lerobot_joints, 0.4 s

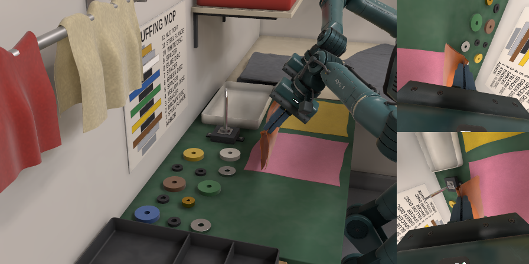R joints 118 0 -102 102 -100 79 13, 435 84 145, 57 1 -82, -82 -1 -57, 2. L joints 106 75 -93 134 72 -78 -29, 434 274 144, 57 -1 -82, 82 0 57, 2. Torso joints 275. Base. Camera 255 1419 700, 27 -85 -44, -95 -30 -1
{"right_j1.pos": 117.9, "right_j2.pos": -0.1, "right_j3.pos": -102.0, "right_j4.pos": 102.1, "right_j5.pos": -99.7, "right_j6.pos": 79.5, "right_j7.pos": 13.2, "right_grip.pos": 2, "left_j1.pos": 106.3, "left_j2.pos": 74.5, "left_j3.pos": -92.9, "left_j4.pos": 133.6, "left_j5.pos": 72.1, "left_j6.pos": -78.2, "left_j7.pos": -29.3, "left_grip.pos": 2, "t1.pos": 274.9, "forward.pos": 0.0, "left.pos": 0.0, "turn_left.pos": 0.0}

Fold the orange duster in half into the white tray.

{"right_j1.pos": 118.5, "right_j2.pos": 5.6, "right_j3.pos": -103.3, "right_j4.pos": 107.8, "right_j5.pos": -102.0, "right_j6.pos": 78.8, "right_j7.pos": 13.6, "right_grip.pos": 0, "left_j1.pos": 105.3, "left_j2.pos": 68.3, "left_j3.pos": -92.4, "left_j4.pos": 134.0, "left_j5.pos": 69.3, "left_j6.pos": -79.4, "left_j7.pos": -22.4, "left_grip.pos": 0, "t1.pos": 274.9, "forward.pos": 0.0, "left.pos": 0.0, "turn_left.pos": 0.0}
